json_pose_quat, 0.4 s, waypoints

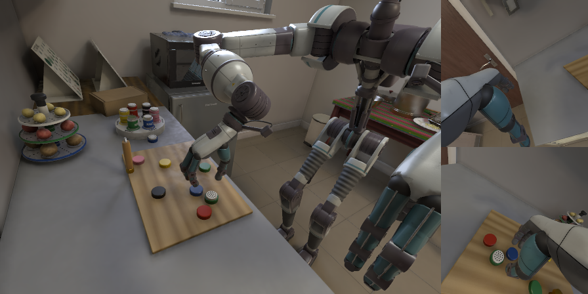R 725 -75 894, 0 0 -100, 95 -30 0, 52, tips 21 22 153, 30 94 154, 6 95 154. L 722 319 1079, 0 0 -100, -100 0 0, 119, tips 22 14 152, 30 -130 154, 6 -130 154. Base. Camera 1030 312 1311, -56 -63 -53, -78 61 10
{"right": {"position": [0.725, -0.075, 0.894], "rotation": [0.000, 0.805, 0.593, -0.002], "gripper": 0.052, "thumb": [0.021, 0.022, 0.153], "index": [0.030, 0.094, 0.154], "middle": [0.006, 0.095, 0.154]}, "left": {"position": [0.722, 0.319, 1.079], "rotation": [0.000, -0.707, 0.707, 0.001], "gripper": 0.119, "thumb": [0.022, 0.014, 0.152], "index": [0.030, -0.130, 0.154], "middle": [0.006, -0.130, 0.154]}, "base": [0.000, 0.000, 0.000]}

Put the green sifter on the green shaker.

{"right": {"position": [0.724, -0.044, 0.878], "rotation": [0.000, 0.790, 0.613, -0.002], "middle": [0.006, 0.094, 0.154]}, "left": {"position": [0.722, 0.317, 1.079]}}
